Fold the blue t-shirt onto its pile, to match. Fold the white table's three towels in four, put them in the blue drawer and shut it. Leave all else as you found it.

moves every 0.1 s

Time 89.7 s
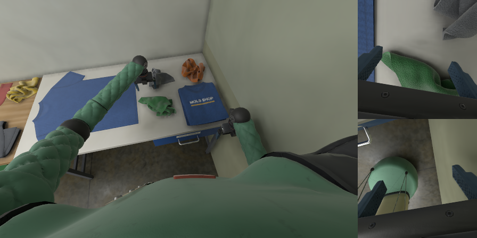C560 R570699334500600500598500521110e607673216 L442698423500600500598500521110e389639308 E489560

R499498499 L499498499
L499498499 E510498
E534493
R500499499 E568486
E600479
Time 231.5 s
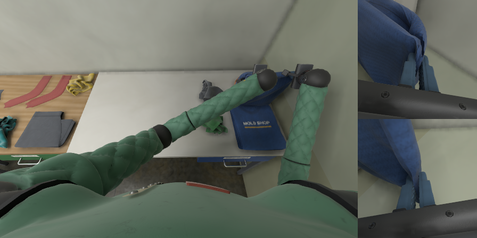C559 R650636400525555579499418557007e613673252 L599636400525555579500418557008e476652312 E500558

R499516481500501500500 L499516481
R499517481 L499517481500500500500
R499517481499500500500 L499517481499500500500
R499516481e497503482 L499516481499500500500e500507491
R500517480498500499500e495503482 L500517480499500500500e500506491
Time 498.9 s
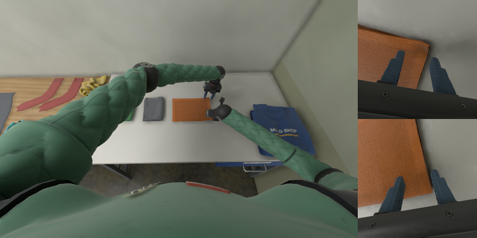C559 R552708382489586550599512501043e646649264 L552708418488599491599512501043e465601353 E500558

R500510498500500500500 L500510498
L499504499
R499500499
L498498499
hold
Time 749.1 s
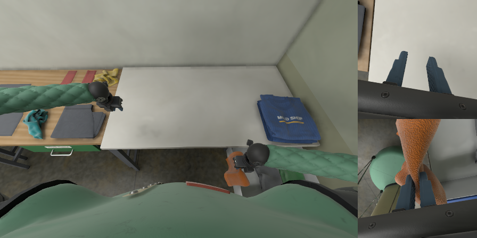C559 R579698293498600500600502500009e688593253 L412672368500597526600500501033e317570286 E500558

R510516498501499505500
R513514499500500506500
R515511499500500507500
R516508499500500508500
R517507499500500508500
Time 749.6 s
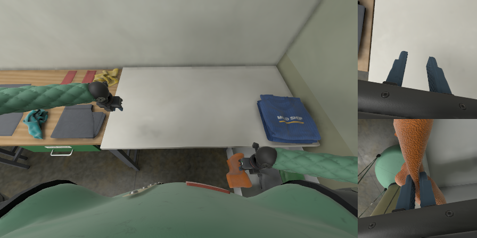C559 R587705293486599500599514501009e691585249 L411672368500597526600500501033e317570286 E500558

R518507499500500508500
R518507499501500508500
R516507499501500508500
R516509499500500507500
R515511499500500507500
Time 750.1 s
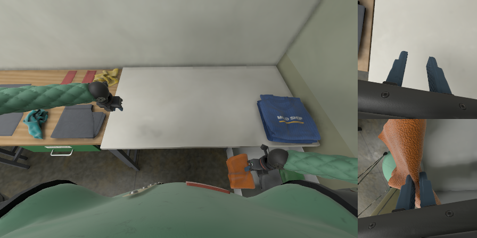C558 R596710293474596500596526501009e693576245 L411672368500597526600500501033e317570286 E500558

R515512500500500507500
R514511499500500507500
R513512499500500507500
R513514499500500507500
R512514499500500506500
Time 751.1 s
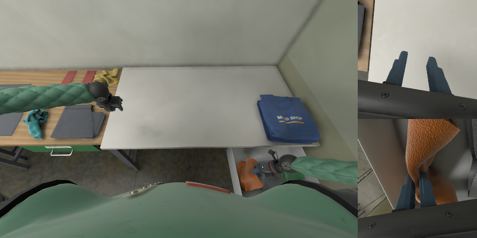C559 R609726293455589500589545501009e693577244 L411672368500597526600500501033e317570286 E500558

R507517499500500504500e497512507
R506516499500500504500
R505513500500500503500
R503510498500500503500
R501504499
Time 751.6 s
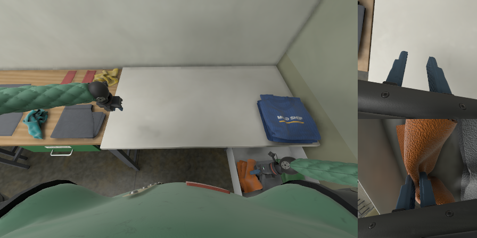C559 R612734293450587500587550501009e692582246 L411672368500597526600500501033e317570286 E500558

hold
hold
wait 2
R498499499
R497498499
hold
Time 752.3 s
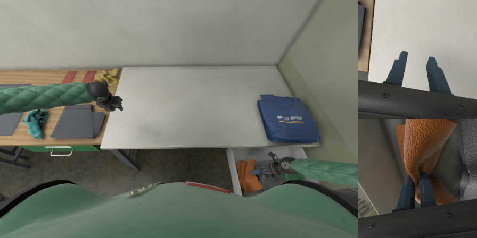C559 R612734293450587500587550501009e692582246 L411672368500597526600500501033e317570286 E500558

hold
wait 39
R501499499
R504499499500500501500
R508500499500500502500
R510501499500500503500
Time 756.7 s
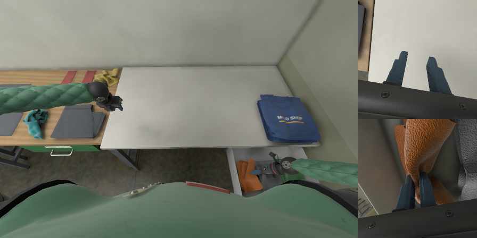C559 R613734293449586500586551501009e692582246 L411672368500597526600500501033e317570286 E500558

R511503499
R511503499500500502500
R510504499500500503500
R510505500500500503500
R509506499500500503500
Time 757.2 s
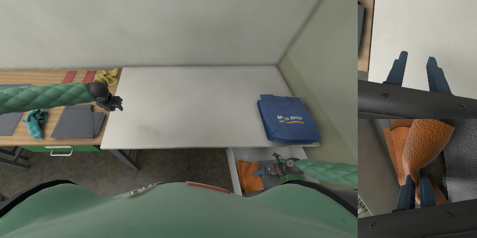C558 R619737293446584499584555500009e692583244 L411672368500597526600500501033e317570286 E500558

R509506499
R507507499500500502500
R507508499500500502500
R505507499
R504504500500500501500
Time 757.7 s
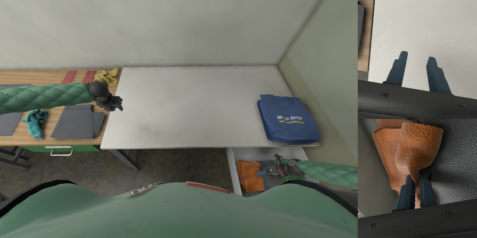C559 R624741293443582499582557500009e691586244 L411672368500597526600500501033e317570286 E500558

R501502499
hold
hold
hold
R496496499500500500517
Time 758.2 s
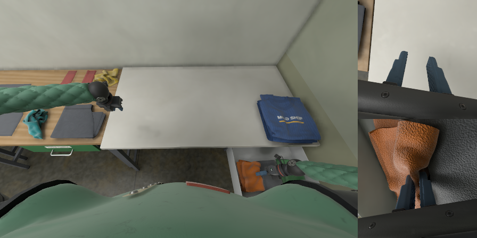C558 R624742293443582499582557500009e691587244 L411672368500597526600500501033e317570286 E500558

R494495499
R495496500
hold
hold
R499498499
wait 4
R500499499
hold
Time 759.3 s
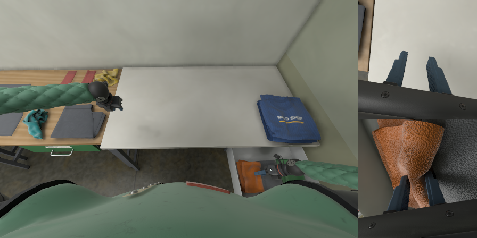C559 R623741293443582499582557500026e691586244 L411672368500597526600500501033e317570286 E500558

hold
hold
R503495499
R507490499
R511485499
R513481499
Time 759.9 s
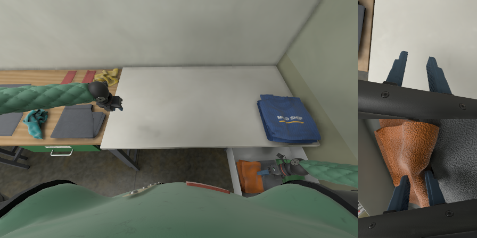C559 R626737293443582499582557500026e692583243 L411672368500597526600500501033e317570286 E500558

R511478499501500498500
R507478500500500496500
R502478502500500492500
R499479505500500488497
R496481508500500486500
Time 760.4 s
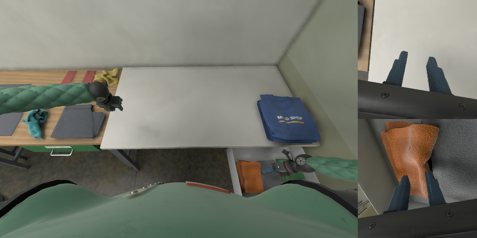C558 R628727295455589499589545500026e694572242 L411672368500597526600500501033e317570286 E500558

R495484510500500486500
R492489511500500485495
R490495512501500485490
R486499513501500487500
R483501513500500488500
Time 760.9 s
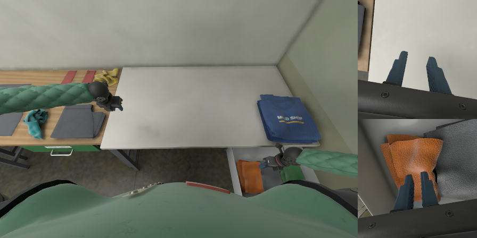C558 R623724301478597500597522501013e694573244 L411672368500597526600500501033e317570286 E500558

R485502511500500491500
R487501509500500493500e496516511
R493500504
R496499501500500499503
hold
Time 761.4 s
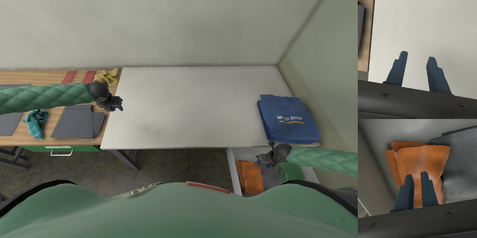C559 R619725304486599500599514501013e693579247 L411672368500597526600500501033e317570285 E500558

hold
R500499499501500500497
hold
hold
R501491496501499498500
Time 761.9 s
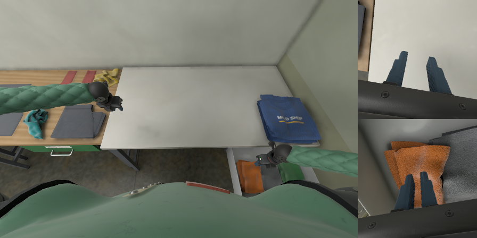C559 R619724304486599501599514501011e693579247 L411672368500597526600500501033e317570286 E500558

R503483491501497497504
R505474485502495496500
R506469480503494495507
R507467477504493494500
R508468475504492494504
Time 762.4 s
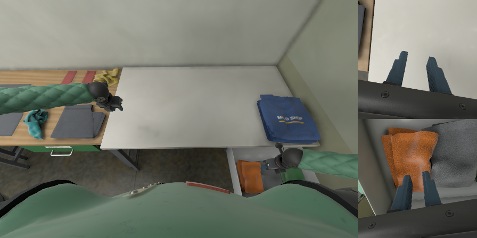C559 R623710295495600505599505512022e695566242 L411672368500597526600500501033e317570286 E500558

R509475472504491493500
R510483470505490491500
R510492469506489490500
R510496469506488490505
R509498470506487490500
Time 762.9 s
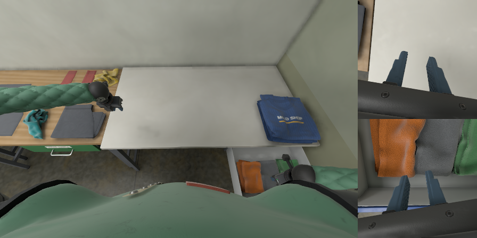C558 R628704281509599515594487531027e696554237 L411672368500597526600500501033e317570286 E500558

R509499469506487490500
R509499468506488490500
R510498468506488490505
R509497469506488490500
R508498469506488490500
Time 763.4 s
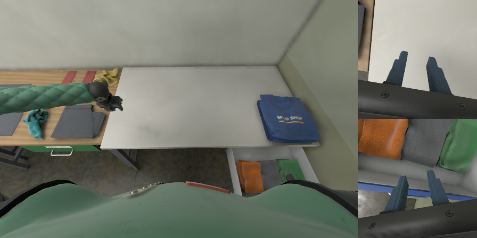C558 R633704265521593529581467548032e696552235 L411672368500597526600500501033e317570286 E500558

R507498470506487490500
R507498470507487489504
R507498472507488489500
R506498474506488490500
R505499476506488490500
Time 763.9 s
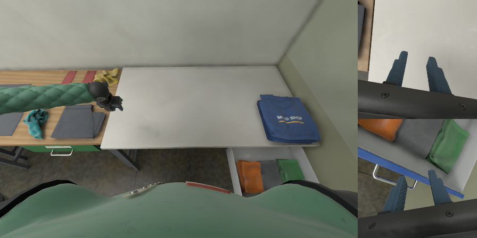C558 R637703251529584545561447560036e696556234 L411672369500597526600500501033e317570286 E500558

R504501476506488490503
R503505476506488490500
R502510476506488490500
R502516477507487489500
R502521478507488489503
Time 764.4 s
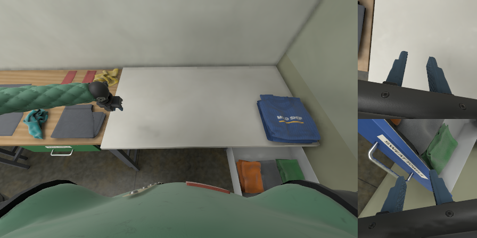C558 R639709239531572562535431563042e695569232 L411672369500597526600500501033e317570286 E500558

R501524480506488490500
R501526483505488490500e491540499
R501528488506488490500e491538499
R501530494506488490500e489538498
R502532496505491492500
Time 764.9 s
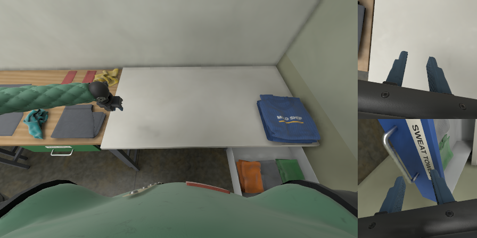C558 R640724233528559575508420560042e690590230 L411672369500597526600500501033e317571287 E500558

R503535499504493494500
R503530499502495496500
R502522499501497497500
R500510500
R500503500
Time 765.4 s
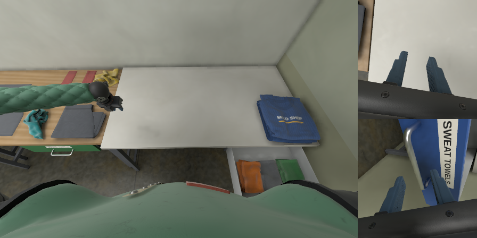C558 R641736233526555579500418557042e685603229 L411672369500597526600500501033e317571287 E500558

hold
hold
R501502502
R503506506500499500495
R504510511
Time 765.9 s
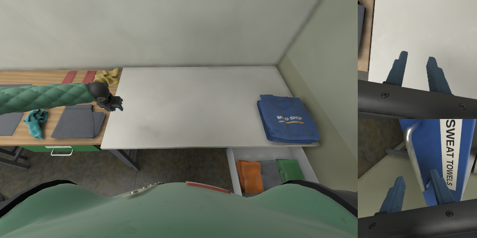C558 R642738235525555579499418557042e685603229 L411672369500597526600500501033e317571287 E500558

R505512515500500500492
R506513517500500500500
R506513517
R504509514500500500497
R503506511
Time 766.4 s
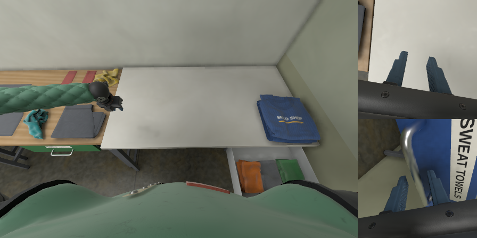C558 R645745243525555579499418557033e684606231 L411672369500597526600500501033e317571287 E500558

R502502504
hold
R500499499
hold
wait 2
R499499499500500500467
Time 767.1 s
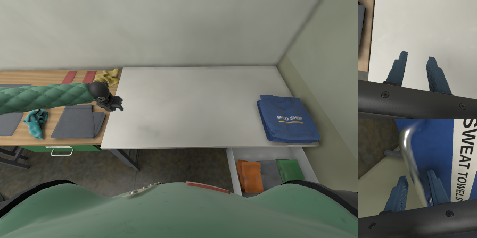C558 R645746244525555579499418557033e684606231 L411672369500597526600500501033e317571287 E500558

hold
hold
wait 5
R500500499
R500500502
R500500506
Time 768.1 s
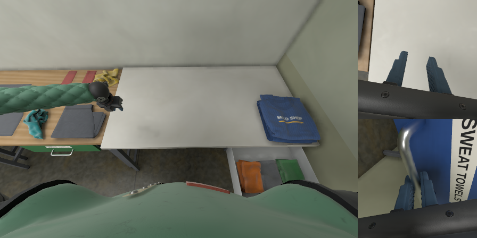C558 R645745245525555579499418557012e685606231 L411672369500597526600500501033e317571287 E500558

R500500512
R499500518
R499500523
R499500528
R499500532
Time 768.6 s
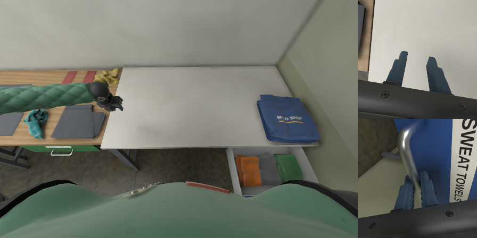C558 R645745255526556579498418558012e685604234 L411672369500597526600500501033e317571287 E500558

R499500535
R499500537
R499500540
R500500538
R500500538
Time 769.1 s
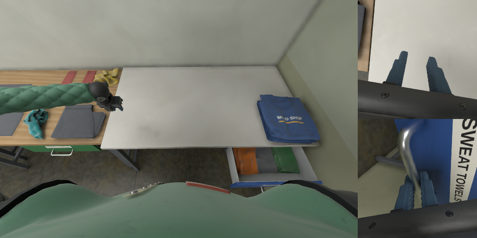C558 R645745273525556579498419558012e686603237 L412672369500597526600500501033e317571287 E500558

R500500539
R500500539
R500500539
R500500538
R500500538
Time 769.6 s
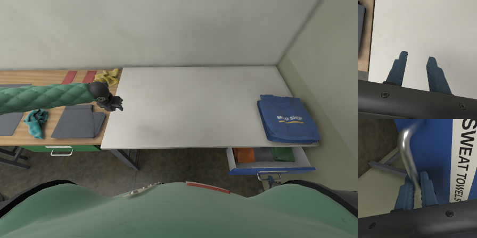C558 R645745292525556579498419558012e686602241 L412672369500597526600500501033e317571287 E500558

R500500539
R500500538
R500500537
R500500535
R500500531
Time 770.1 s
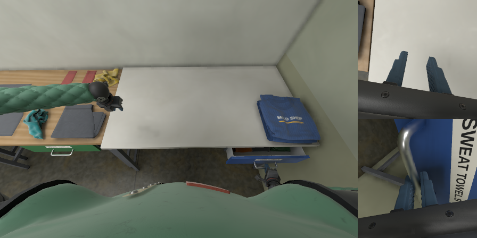C558 R644745310525556579498419558012e685603245 L412672369500597526600500501033e317571286 E500558

R500500528
R501500523
R501500519
R501500516
R501500513
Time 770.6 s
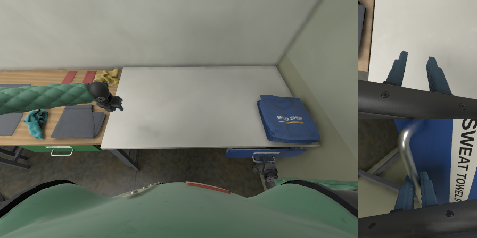C558 R644745319525556579498419558012e685605247 L412672369500597526600500501033e317570286 E500558

R501500509
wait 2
R501500502
hold
R501500503
R501500504
R501500505
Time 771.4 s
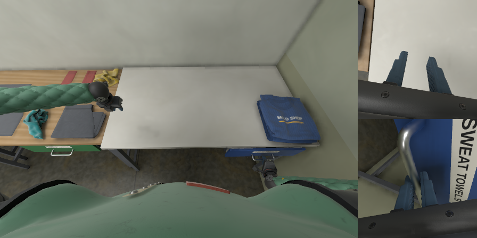C558 R644745321525556579499418558012e684605248 L412672368500597526600500501033e317570286 E500558

R501500505
R501500505
R501500506
R501500506
R501500506
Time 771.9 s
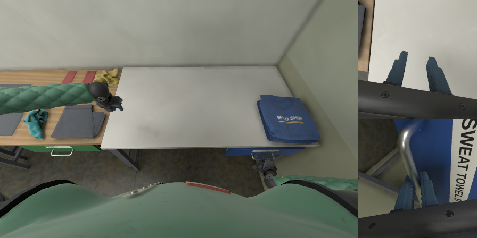C558 R644745323525556579499418558012e684605248 L412672368500597526600500501033e317570286 E500558

R501500505
R501500505
R501500505
R501500505
R501500504
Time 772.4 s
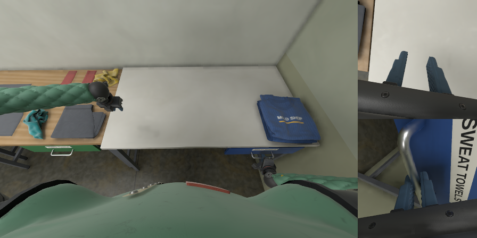C558 R644745325525555579499418558012e684606249 L412672368500597526600500501033e317570286 E500558

R501500504
R501500504
R501500504
R501500505
R501500506
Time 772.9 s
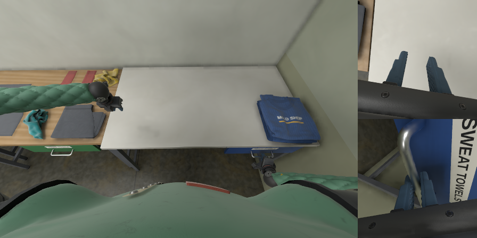C558 R644745326525555579498418558012e684606249 L412672368500597526600500501033e317570286 E500558

R501500507
R501500508
R501500510
R501500511
R501500500
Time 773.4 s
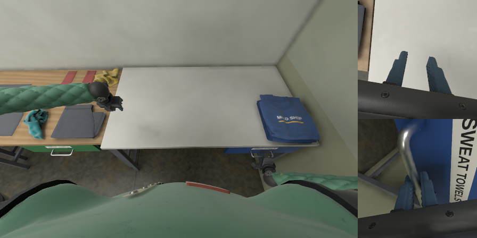C558 R644745327525556579498419558012e684606250 L412672369500597526600500501033e317571287 E500558

hold
hold
hold
R500500501
hold
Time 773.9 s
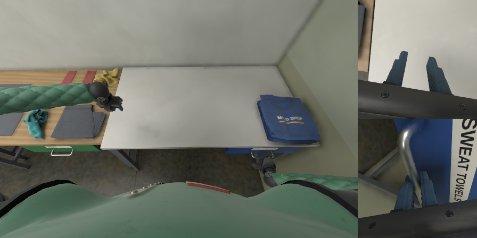C558 R644745325525556579499418558012e684606249 L412672368500597526600500501033e317570286 E500558

R500499499500500500500
hold
hold
hold
R500498499
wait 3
R500498499500500500510
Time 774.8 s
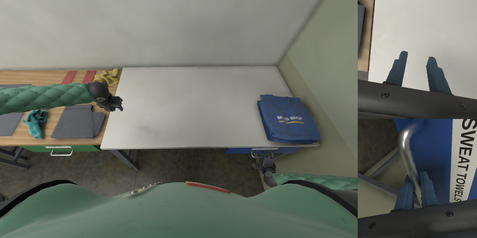C559 R643745325525556579498418558012e683606249 L411672368500597526600500501033e317570286 E500558

R500498499500500500508
hold
hold
R499499499500500500517
hold
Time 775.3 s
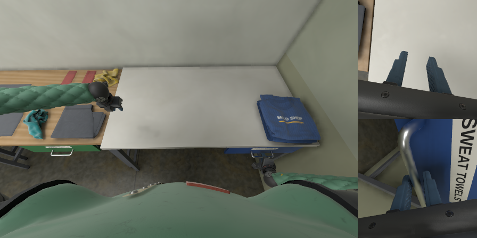C558 R643745325525556579498418558020e684606249 L411672368500597526600500501033e317570286 E500558

hold
hold
hold
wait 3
R500499500501501501500
hold
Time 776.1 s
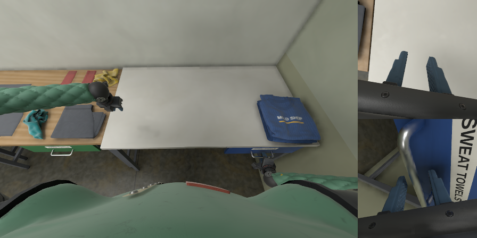C559 R643745326525555579500418557037e683606249 L411672368500597526600500501033e317570286 E500558

hold
hold
R498495494500500500503 L499499499500500500506
R496490487500500500510 L499499499500500500517
R493485479
R491480473500500500514 L500499499500500500527
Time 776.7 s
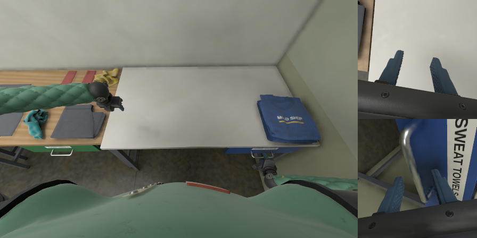C559 R642742321525555579500418557047e685603247 L411672368500597526600500501050e317570286 E500558

R491478469
R492478470500500500514 L500499499500500500512
R493479469 L499499499
R493478469500500500513 L499499499500500500511
R494477469
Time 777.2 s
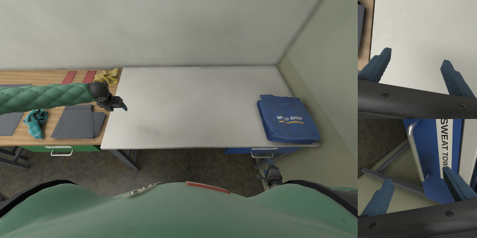C558 R638731305525556579500418558084e689594242 L411672368500597526600500501085e317570286 E500558

R494477469500500500511 L500499499500500500511
R494477471497502502500
R494477473493505505510 L499499499500500500510
R495476475490508508500
R495477476489508508505 L499499499501500500504
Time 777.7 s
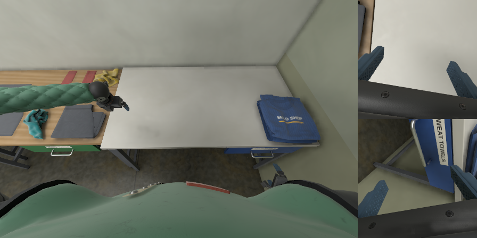C558 R635720291526564572509424565105e692582238 L411672369499597525600500501106e317571286 E500558

R495479481491507507500
R496484487493505505500
R497492493496503503500
R499497497
R500499499
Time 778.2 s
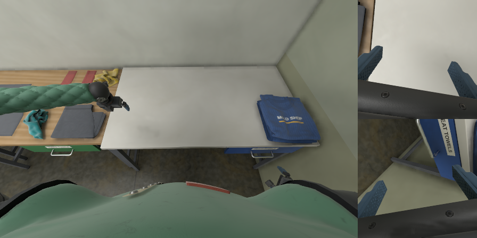C558 R634713285526574562520433571110e695573237 L411672369499596526600500501110e317571286 E500558

hold
hold
hold
L498499499
L497499499
hold
